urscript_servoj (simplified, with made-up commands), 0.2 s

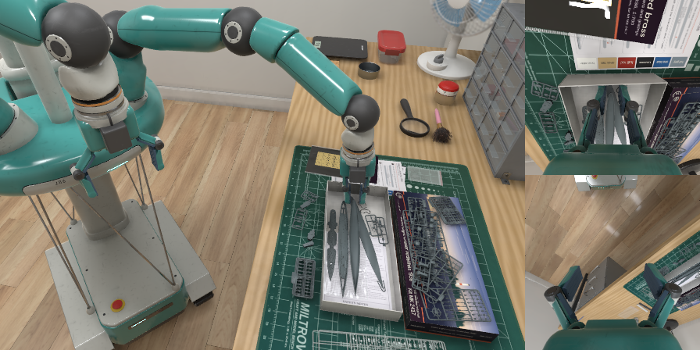R joints -33 46 75 -18 72 40, 504 39 990, 0 0 -100, 0 100 0, 96. L joints 26 63 45 -26 59 -60, 613 493 774, 7 12 -99, 69 71 13, 20. Torso joints 515. Camera 978 -24 1402, -60 41 -69, 57 82 0
right: servoj([-0.5733, 0.7955, 1.3015, -0.3072, 1.2549, 0.7005])
right: rq_move(0)
left: servoj([0.4546, 1.1030, 0.7812, -0.4527, 1.0218, -1.0413])
left: rq_move(202)
set_torso([0.515])

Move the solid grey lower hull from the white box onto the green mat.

right: servoj([-0.5736, 0.7966, 1.3000, -0.3073, 1.2557, 0.7006])
left: servoj([0.4578, 1.1138, 0.7743, -0.4532, 1.0161, -1.0420])
